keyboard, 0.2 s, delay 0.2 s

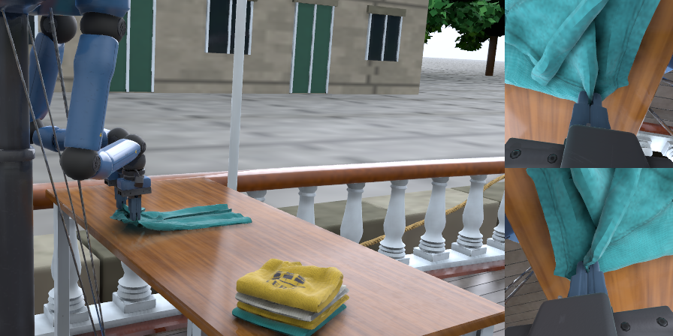R -338 551 1885, 5 100 3, 85 -5 52, 4. L -408 552 2013, 5 100 2, -86 5 -51, 5. Base. Camera 612, 1 20 98, 100 -6 0

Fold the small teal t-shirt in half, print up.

R> r22 s1 i1 l1 x3 L> d1 r22 x3
